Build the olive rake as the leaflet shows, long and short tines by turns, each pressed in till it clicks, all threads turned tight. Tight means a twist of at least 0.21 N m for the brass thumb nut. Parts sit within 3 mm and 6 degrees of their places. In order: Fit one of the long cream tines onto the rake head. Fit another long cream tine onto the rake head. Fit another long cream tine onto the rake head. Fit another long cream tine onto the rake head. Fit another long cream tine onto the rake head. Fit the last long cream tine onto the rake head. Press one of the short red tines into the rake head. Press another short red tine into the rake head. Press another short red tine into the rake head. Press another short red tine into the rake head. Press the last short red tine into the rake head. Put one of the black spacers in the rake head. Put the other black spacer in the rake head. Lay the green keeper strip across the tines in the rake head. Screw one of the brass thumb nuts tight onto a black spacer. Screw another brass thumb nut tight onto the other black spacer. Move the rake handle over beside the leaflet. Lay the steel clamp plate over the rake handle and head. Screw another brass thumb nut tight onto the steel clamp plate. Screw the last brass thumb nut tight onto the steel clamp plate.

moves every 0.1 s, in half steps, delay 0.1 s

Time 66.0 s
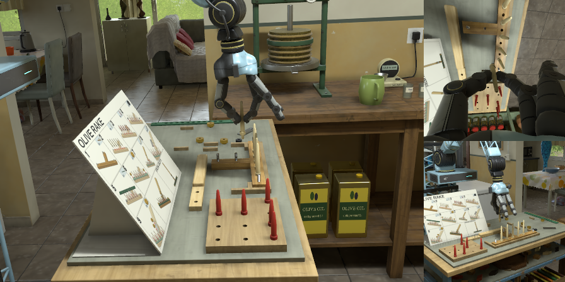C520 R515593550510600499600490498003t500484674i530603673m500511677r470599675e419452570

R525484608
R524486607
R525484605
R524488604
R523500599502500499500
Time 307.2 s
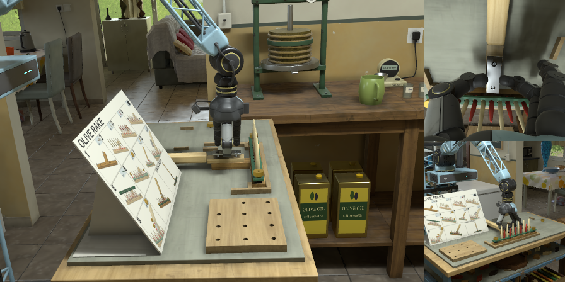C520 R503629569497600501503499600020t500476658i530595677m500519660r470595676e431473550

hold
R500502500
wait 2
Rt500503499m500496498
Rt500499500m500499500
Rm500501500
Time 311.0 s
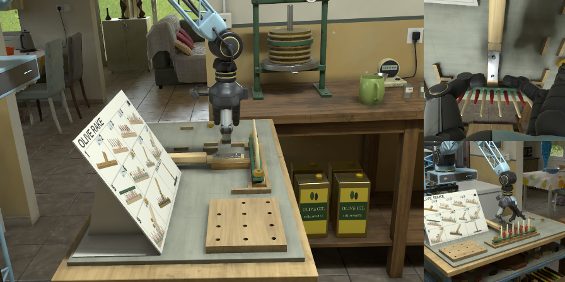C520 R503618569497600501503499600039t500468661i530625657m500530664r470622660e427465550

Rt500448513m500555511
hold
Rt500477497
Rt500488497
Rm500502499
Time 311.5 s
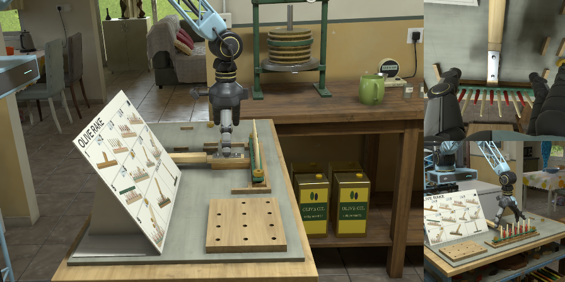C520 R503618569497600501503499600152t500412678i530625657m500589679r470622660e427465550

Rt500499499m500499500r500503497
R498500514500496500500t500505500m500496500
R497502528500492500500t500508500m500492500
R494502538500490500500t500510499m500490499r500503497
R494504541500490500500t500510499m500490499
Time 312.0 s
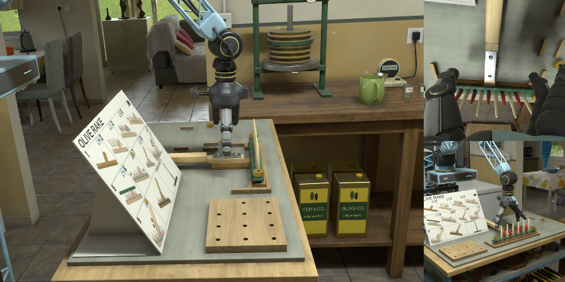C520 R503618573497600501499499600146t500415677i530625657m500583679r470621660e427465552

R493504546500488500500t500509499m500490499
R492504555500484500500t500507500m500490500
R492504560499482498500t500506500m500489500
R492504560499484498500t500506500m500489500
R491504563502484499500t500507499m500488500
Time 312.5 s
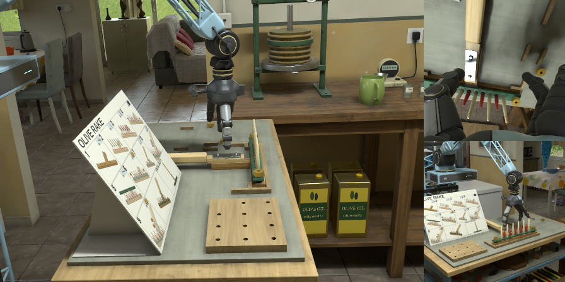C520 R501619587497600500485500599118t500426676i530625657m500567678r470621661e428465560

R490504562502484499500t500507499m500488500
R490504562500482500500t500508499m500488500
R492504560500482500500t500508500m500488500
R493504562500484500500t500509500m500488500
R492504560500484500500t500509500m500488500
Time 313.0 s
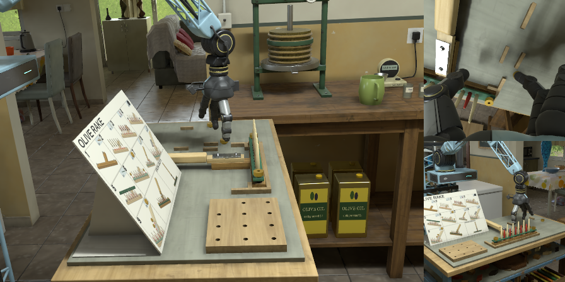C520 R498620604498600500470500595091t500436676i530625657m500550678r470621661e429467568

R492504560502482499500t500510500m500488500
R492504560502482499500t500510500m500488500
R492504560500484500500t500509500m500489500
R493504562500484500500t500510500m500495500
R493504562500482500500t500511500m500495500
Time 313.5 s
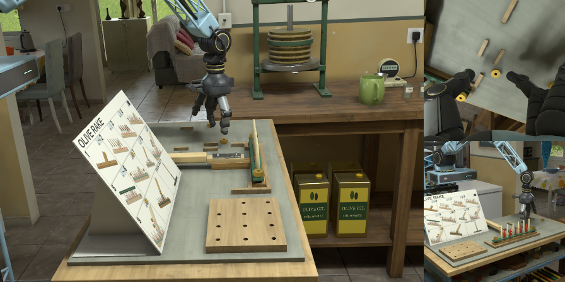C520 R496621620498600500455500589061t500449676i530625657m500533678r470621661e430470576

R491504559500482497500t500512500
R490504562500484497500t500512500
R490504562500484500500t500511500
R492504560500484500500t500502500i500499501m500495499r500503497
R493504559502484499500t500501500i500500499m500500501r500504496
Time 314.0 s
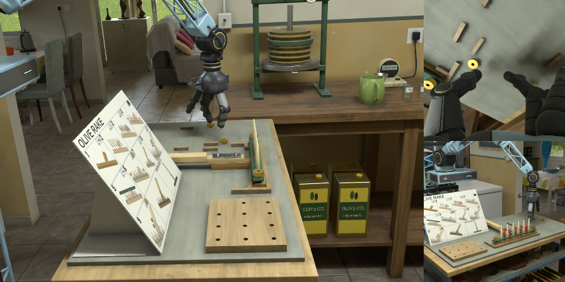C520 R494623637499600499441500581043t500464676i530625657m500530678r470621661e431473585

R492504560502482499500t500502500i500500499m500501500
R490504562500482500500i500500499m500499500
R492504560500484500500t500505499i500497503m500494498r500502498
R493504559502484499500t500502500i500501500m500501500r500505496
R492504555502484499500t500502500r500503497
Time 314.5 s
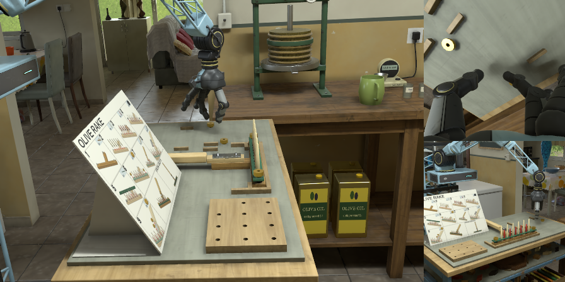C520 R492624653499600499429500570036t500467676i530623658m500526677r470619662e431477594

R491502553502486499500
R493502546500488500500r500505496
R493502536500490500500r500505496
R497502528502492499500
R497502522502494499500
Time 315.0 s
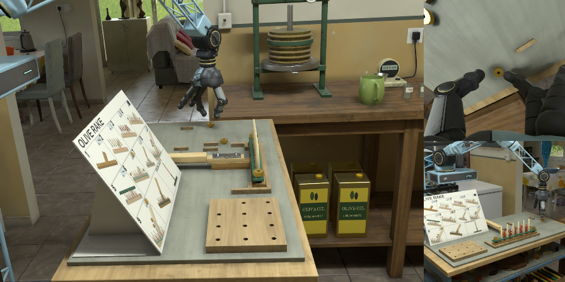C520 R490625666500600500421500562039t500468676i530625657m500530678r470623659e431481600

R497500512500496500500
Rr500501499
hold
hold
R502520506
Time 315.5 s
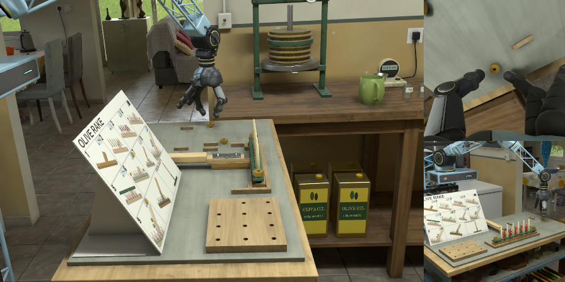C520 R490625668500600500420500560039t500468676i530625657m500530678r470625657e431482601

R505540509
R502546506
R501538502
R499526498
R499520498
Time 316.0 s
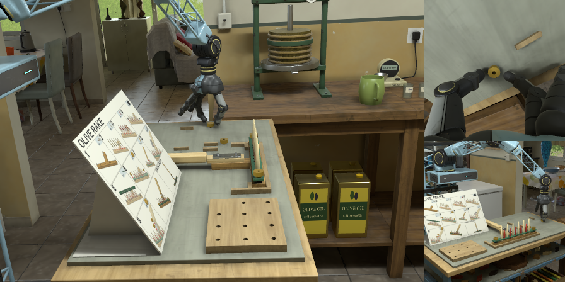C520 R490634669499600500420500560039t500468676i530625657m500530678r470625657e433489604

R500510500
hold
hold
Rt500501500m500499500
Rt500504500m500496500
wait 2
Rt500505500m500495500
hold
Rt500505500m500495500
Rt500505500m500494500
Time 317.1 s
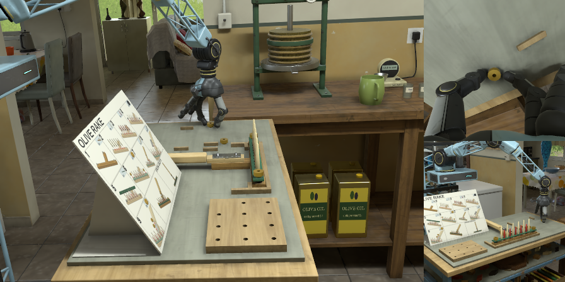C520 R490635669500600500420500560034t500471676i530625657m500528678r470625657e433489604

Rt500505500
Rt500506500m500494500
Rt500506499m500493499
Rt500506499
Rt500506500m500493499
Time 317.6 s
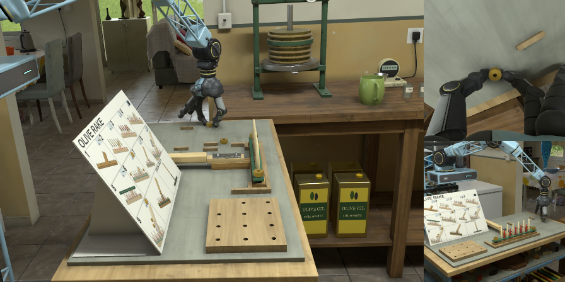C520 R490635670499600500420499559026t500477676i530625657m500527679r470625657e433490604

Rt500505500
Rt500499500
Rt500503499i500499501m500493498r500499501
Rt500506497i500496504m500487495r500495504
Rt500510496i500491507m500483494r500493506
Ri500491507r500493506
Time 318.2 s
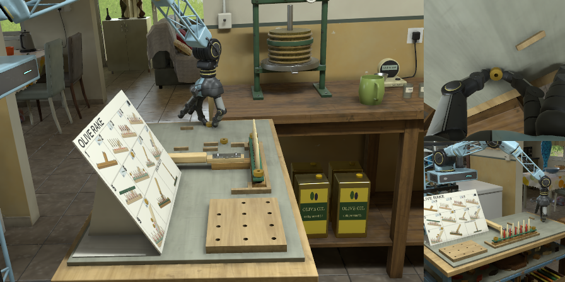C520 R490635670500600500420500560021t500480675i530623659m500525678r470622659e433490604

Ri500492506r500492506
Ri500492506r500492506
Ri500492505r500492506
Ri500492505r500492505
R499502498i500492505r500492505
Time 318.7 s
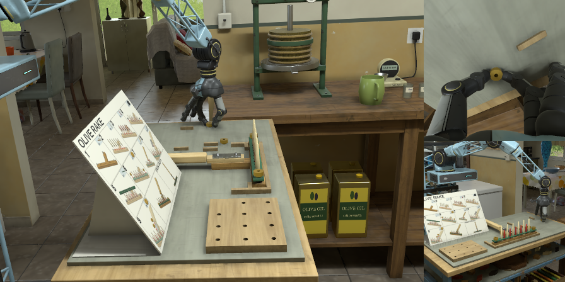C520 R490635669500600500420500560021t500480675i530609669m500524678r470611668e433490604

R499490498i500492505r500493504
R499476496i500492505r500492504
R500460487
R500454472r500494503
R504466438r500494503
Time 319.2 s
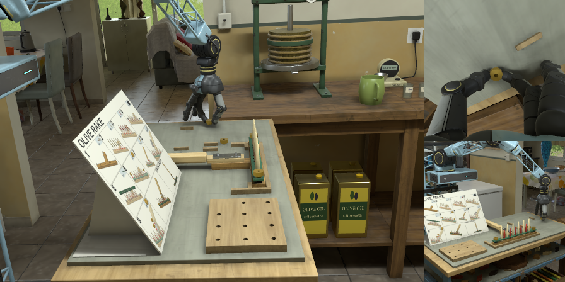C520 R490630668500600500420500560021t500480675i530599675m500524678r470600674e432483601

R506482408500498500500
R507492390
R507494390
R505494391500498500500
R505494391
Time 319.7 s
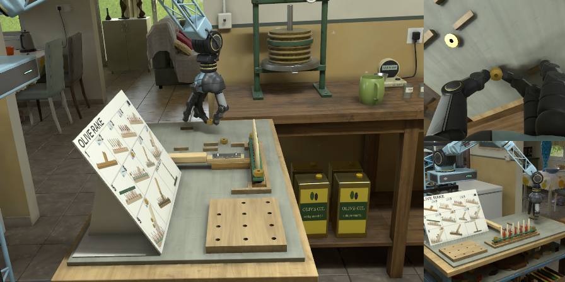C520 R492626642500600500419500559021t500480675i530599675m500524678r470595676e432474582

R507492390498498501500
R506492393
R506494393
R505492391500498500500
R505492391
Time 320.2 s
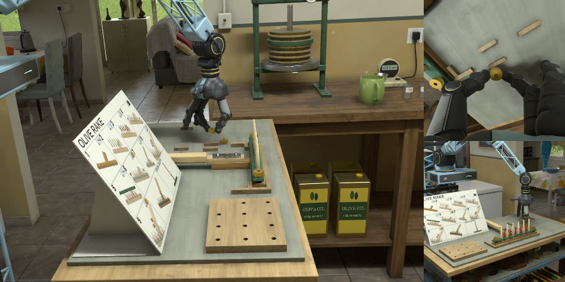C520 R494624613500600500418500557021t500480675i530599675m500524678r470595676e430469563

R505494391
R506494393498498501500
R508492391
R506492395
R504494402
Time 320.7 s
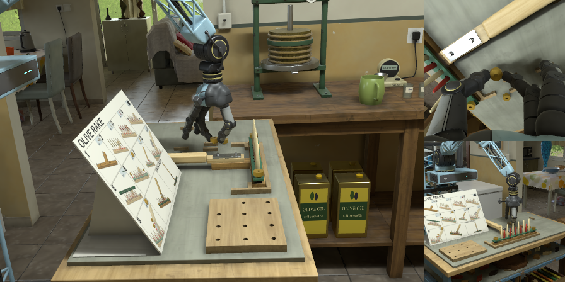C520 R495622583500600500417500556021t500480675i530599675m500524678r470595676e427466544

R504496425
R503496449
R501498476
R501500494500498500500
hold
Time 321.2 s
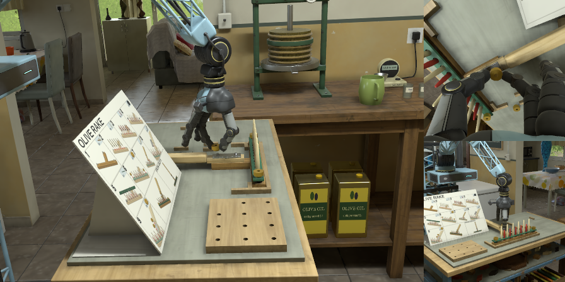C520 R496621569500600500417500556021t500480675i530598675m500524678r470595676e425466537

hold
R504506502499500506500
R507514502499500508500
R508518501501500507500
R503514500
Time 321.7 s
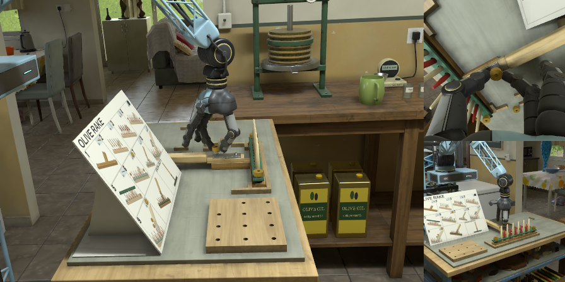C520 R497623569496600500417497555021t500480675i530598675m500524678r470595676e427471536

hold
hold
R500504500
hold
R500502500499506498500t500506498m500489497
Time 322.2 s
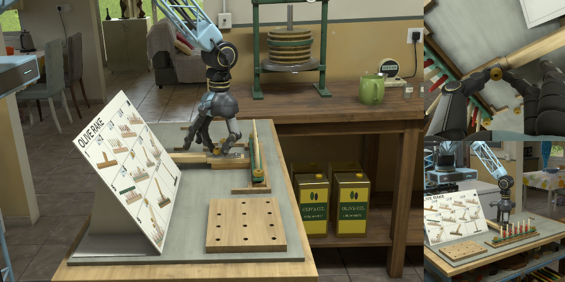C520 R497624569495600500417496555021t500480675i530598675m500524678r470595676e428471536

R496502501499538496500t500502499m500496499
R492500503498572491500t500499500m500500501
R492500503497592492500m500501500
R494502502499600496500t500502500m500501500
R497500502502604499500m500500499
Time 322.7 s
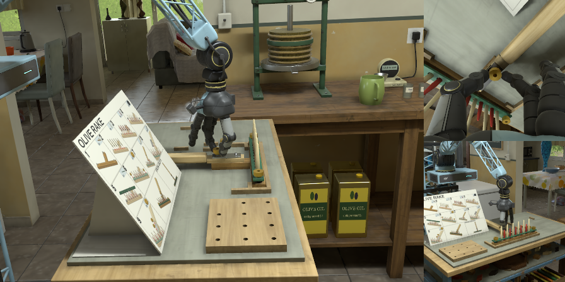C520 R497624569500600500457500590024t500477676i530598675m500525678r470595676e427465547

R497500502501606502500t500504499m500499500
R498500504501608502500t500501499m500502500
R499500506500610500500
R499500506500560500500t500501498m500501500
R498500504500472500500
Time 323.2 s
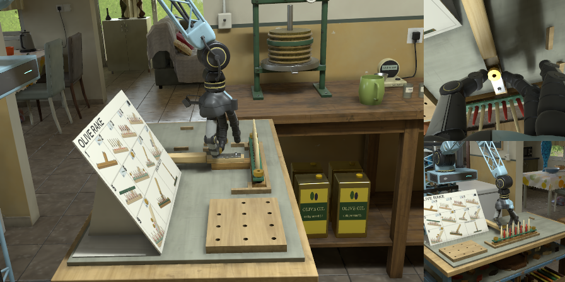C520 R496624569500600500549500587028t500475676i530598675m500526678r470595676e427463559

R498500501500412500500
R500500500500394500500t500504498
R500500503500394500500t500504498
R500500503500394500500
R500498503500394500500t500499500i500526482m500497500r500530480
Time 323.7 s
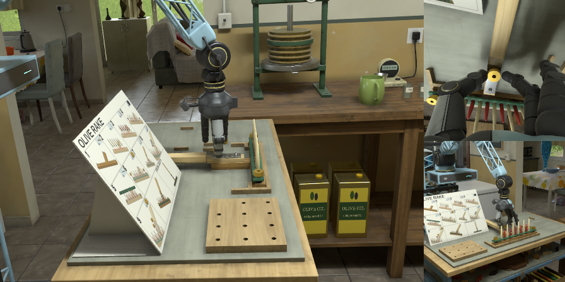C520 R496624569500600500472500596028t500475675i530598675m500526678r470595676e427466545

R500498503500396500500m500498500r500529481
R500500503500416500500t500502500i500519487m500494498r500522486
R501500502500490500500t500506499i500501499m500491497r500499501
R500500500500564500500t500507499i500493506m500490497r500492506
R500500503502598499500i500492506m500490497
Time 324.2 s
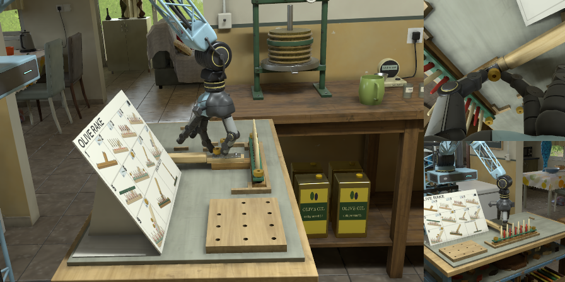C520 R496624569500600500428500570023t500476675i530620661m500522677r470619662e427467541

R501498502502606499500t500507498i500492506r500492506
R500498500500606500500i500492506r500492505
R501500502500606500500t500507498i500493505m500492498
R501498502500606500500t500503499i500499501m500496499r500499500e500488564
R501498502500604500500t500499500i500504497m500501500r500506496
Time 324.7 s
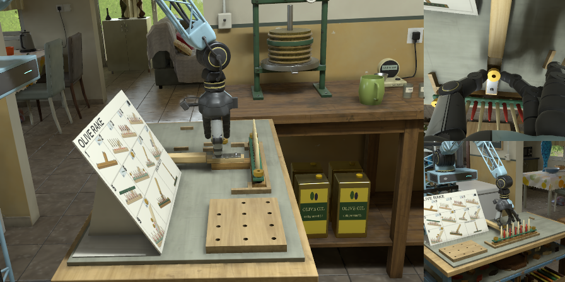C520 R496625569500600500519500598022t500476675i530609670m500521677r470607670e427463556

R500500503500544500500
R500500503500456500500t500499500m500501500
R499500498500404500500m500502500
R499500498500392500500
R498502501500392500500m500501500
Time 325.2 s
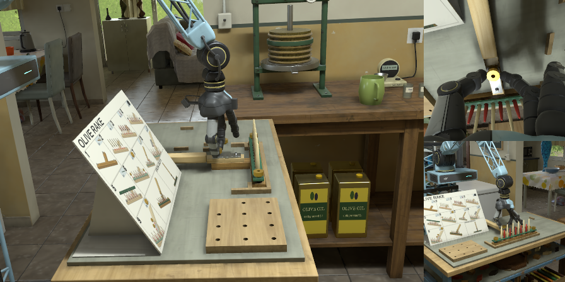C520 R496624569500600500507500600026t500473676i530611668m500522677r470613666e427464551

R500500500500394500500
R499500498500398500500t500501500i500514488m500502501r500512491
R499500498500400500500t500503499i500513489m500497499r500510492
R499500498500432500500t500506498i500509493m500492498r500502498
R500500500500508500500t500508498i500499500m500489497r500494505
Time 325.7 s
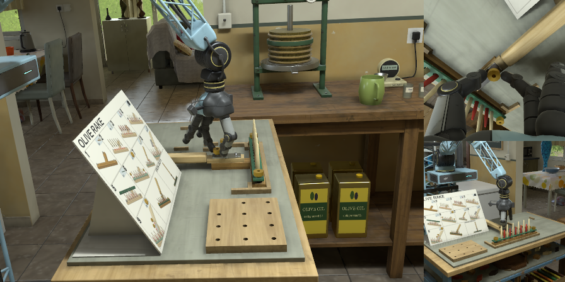C520 R496624570500600500422500563026t500473676i530617664m500523677r470621660e426468538

R500500503500574500500i500495504r500493505
R501500502500602500500i500492506m500490497r500495503
R500500500500606500500t500507498i500492505r500496503
R500500500500604500500i500494504r500499501
R501500502500604500500t500505499m500493498
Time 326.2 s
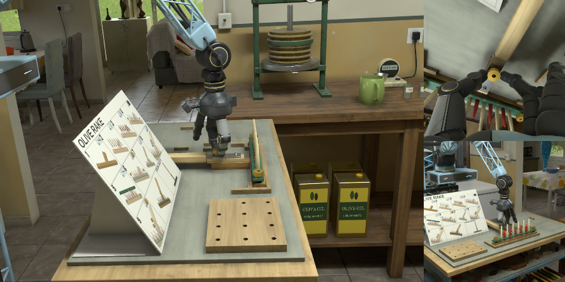C520 R496625569500600500483500599023t500475675i530609669m500521677r470607671e427465550

R501500502500608500500t500502499i500502499m500497499r500501500
R501500502500600500500t500499500i500504498m500501500
R500500503500526500500
R498500501500440500500m500501500
R499500498500398500500t500501500m500501500
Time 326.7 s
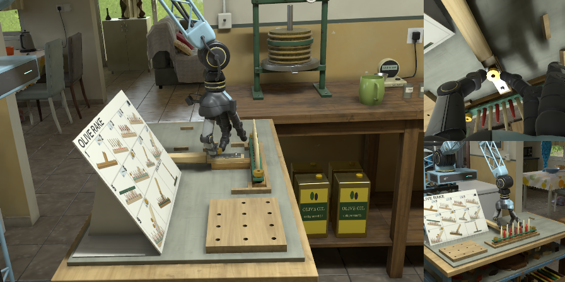C520 R496624570500600500542500591026t500472676i530612668m500522677r470608671e427463556

R499500498500392500500
R500500500500394500500i500504497m500502500r500503498
R500500500500396500500t500499500i500511491m500501501r500509493
R499500498500398500500t500501499i500514489m500499500r500517487
R499500498500398500500t500504499i500510491m500494499r500513489e498516453
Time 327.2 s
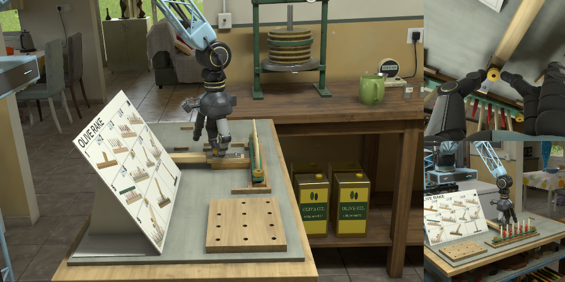C520 R496624570500600500446500584028t500472676i530614666m500523678r470611668e426467541

R500500500500444500500t500501500i500509492m500499500r500512490
R500500500500526500500
R500500500500584500500t500502500i500504496m500496499r500505495
R501500502502602499500t500505498i500499500m500491497r500499500
R501500502502606499500t500507498i500495504m500488496r500495504
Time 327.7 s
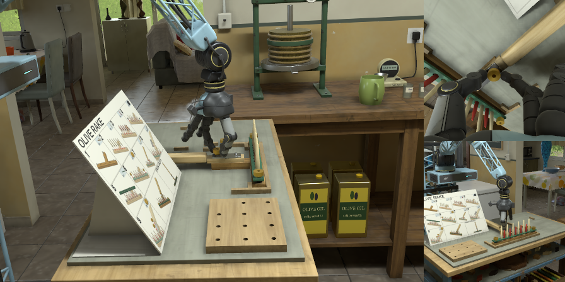C520 R496625570500600500450500586024t500474676i530620661m500521677r470620661e427466545

R500500500500606500500i500494505m500490497r500493505
R500498500500604500500t500505499i500498502m500493498r500498502
R500498500500606500500t500501500i500503498m500499500r500503497
R498498501500588500500t500499500i500505496m500501500r500508494
R498500501500508500500m500501500
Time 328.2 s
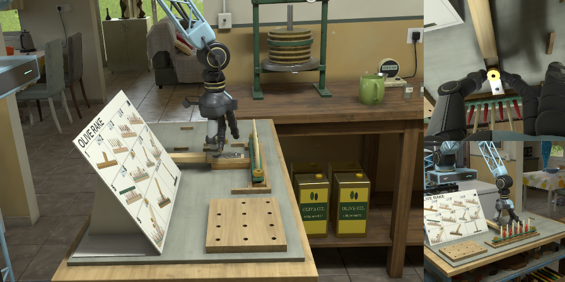C520 R497625569500600500545500590023t500474676i530614666m500520677r470610669e427463559

R498500501500430500500t500499500m500502500
R499500498498396501500i500501500
R499500498498392501500i500499501
R498500501500394500500i500499501
R499500498500396500500i500507493r500510492
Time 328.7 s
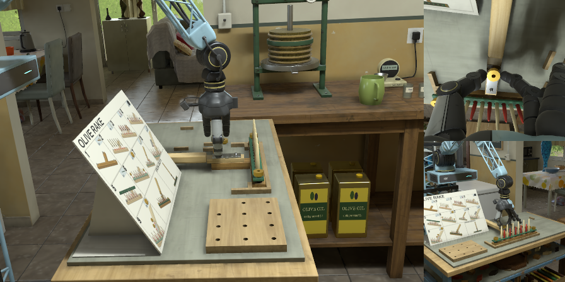C520 R496625570500600499478500598027t500472676i530617664m500522678r470615665e427465546

R500500497500398500500t500502500i500508493m500498500r500509492
R500502500500402500500t500505499i500505496m500493498r500506495
R500500500500460500500t500508498i500498501m500489497r500498502
R499500498500540500500i500493505r500493505
R500500500500588500500t500507498i500491507m500488496r500491507
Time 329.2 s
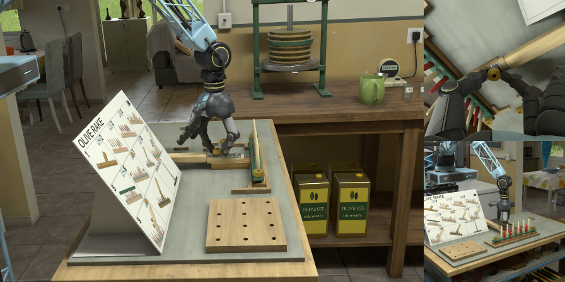C520 R496625570500600500424500565023t500475675i530618663m500521677r470619662e427468539

R500498500500604500500i500495504r500492506
R500498500502606499500i500498501r500492505
R500500500502606499500
R500498500500608500500t500504499m500494498r500499501
R498498501500608500500t500501500m500499500r500505497
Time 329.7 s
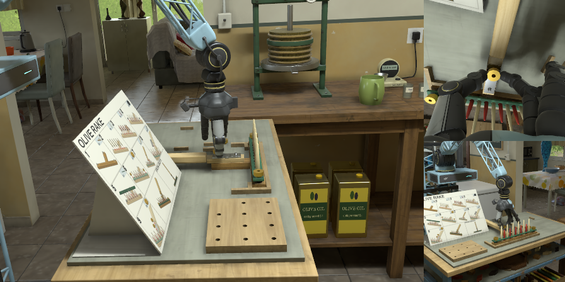C520 R496625569500600500509500600022t500475675i530608670m500521677r470607670e427464553

R498498501500588500500t500499500i500498501m500501500
R498498501500546500500i500498502m500501500
Rt500499500i500498502m500501500
Rm500501500
Ri500502499
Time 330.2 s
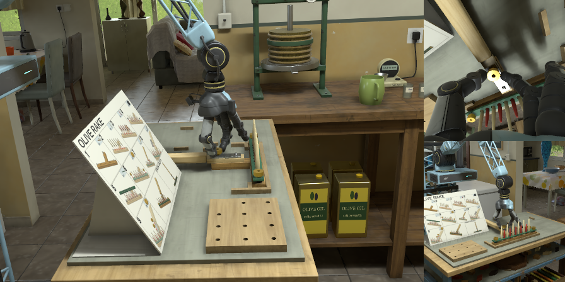C520 R496625569500600500557500582026t500473676i530607671m500522678r470610669e427463559

Rt500500499
Rt500500499
R500502503
hold
hold
hold
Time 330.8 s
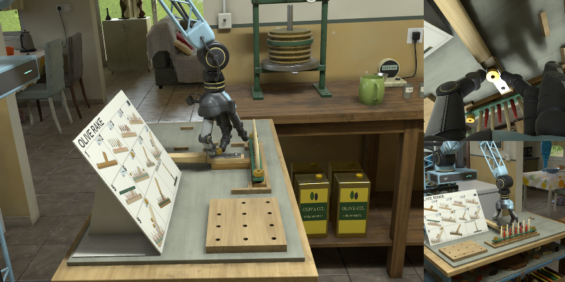C520 R496625570500600500556500583028t500471675i530608671m500523678r470610669e427463560

R499500498500456500500e501502482
R499500496500410500500t500502500
R499500493500394500500
R499500496500394500500t500501500i500503498m500501500r500504497
R500498500500394500500i500508494m500502500r500505496
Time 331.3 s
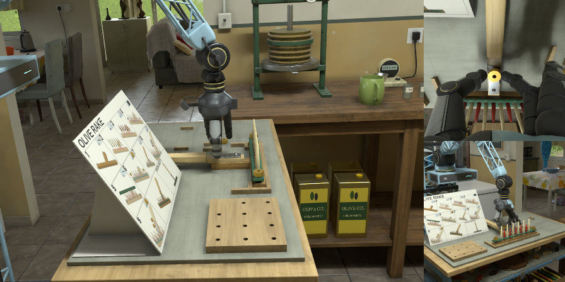C520 R496625569500600500487500599028t500473675i530608670m500524678r470610669e427465549

R499500498498396501500i500517487m500501500r500515488
R499500498500400500500m500500501
R500500500500406500500t500502500i500511491m500495499r500512490
R500500500500462500500t500501501i500506495m500498500r500506495
R500500500500542500500t500499500
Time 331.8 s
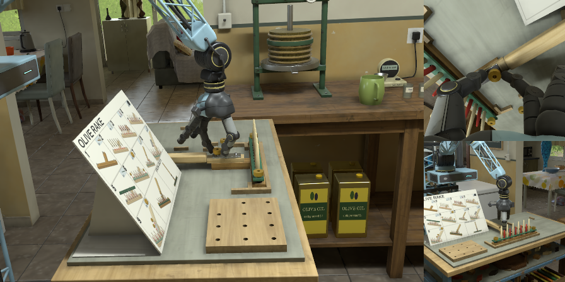C520 R496625569500600500421500561027t500474675i530623659m500524678r470624658e426469537

R501500502500590500500t500502499i500501499m500494498r500499500
R501500502500604500500t500505498i500496503m500489496r500495504
R500500500502606499500t500507498i500492507m500487496r500492507
R502498499502604499500i500490508m500489497r500492506
R502498499500604500500t500503499i500498502m500494498r500498502
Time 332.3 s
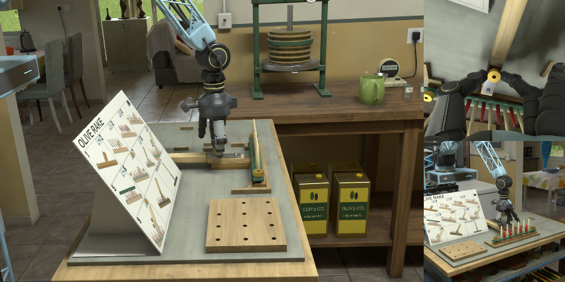C520 R496625569500600501501499600022t500475675i530615665m500520677r470615665e427464550

R502498499500608500500t500500499i500504496m500499500r500503497
R502498499500576500500t500499500i500507494m500501500r500506495
R500498500500490500500t500499500i500506495m500502500r500505496
R499500498498418501500
R499500498498394501500
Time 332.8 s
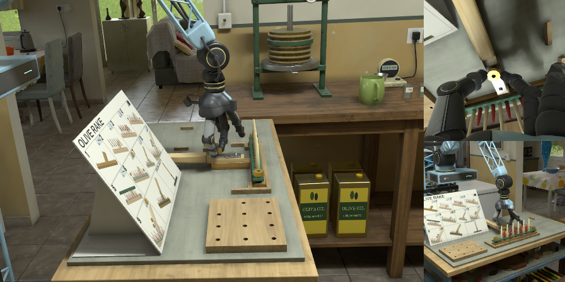C520 R496625569500600500524500597026t500474675i530617664m500523678r470619662e427464553

R500500500500394500500
R499500498500396500500t500501500m500499499
R499500498500396500500t500499501i500507494m500498500r500505495e498514453
R497502500500398500500t500502500i500505495m500494499r500502498
R498500501500408500500t500505499i500500499m500490497r500495503
